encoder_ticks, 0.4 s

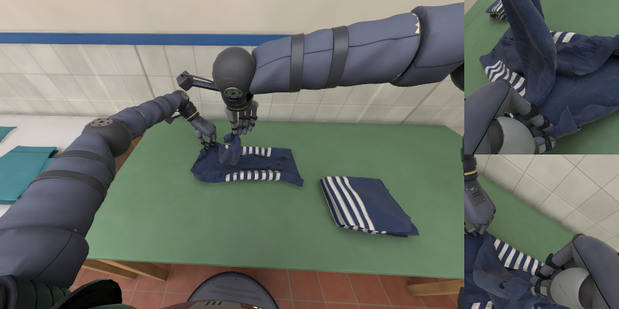R joints 123 10 -104 101 -96 80 -84, 506 45 237, 0 0 -100, 100 -9 0, 0, tips 16 46 125, 21 57 127, 3 49 126, -12 47 122, -27 49 109. L joints 86 24 -98 38 133 -84 -97, 637 188 40, 0 0 -100, 28 96 0, 0, tips 15 -36 125, 21 -51 126, 5 -52 126, -13 -47 121, -28 -49 109. Torso joints 608. Head 7 46. Camera 130 10 521, 69 8 -72, 12 -99 0
3452,2161,867,3192,954,2953,1091,0,16,46,125,21,57,127,3,49,126,-12,47,122,-27,49,109,3023,2317,932,2477,3557,1090,943,0,15,-36,125,21,-51,126,5,-52,126,-13,-47,121,-28,-49,109,608,2127,2568

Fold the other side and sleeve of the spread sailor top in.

3452,2157,858,3184,957,2970,1124,0,19,80,107,19,34,117,5,37,120,-12,47,122,-27,49,109,3023,2316,932,2477,3557,1090,943,0,19,-72,108,19,-31,117,5,-42,121,-13,-47,121,-28,-49,109,608,2127,2568
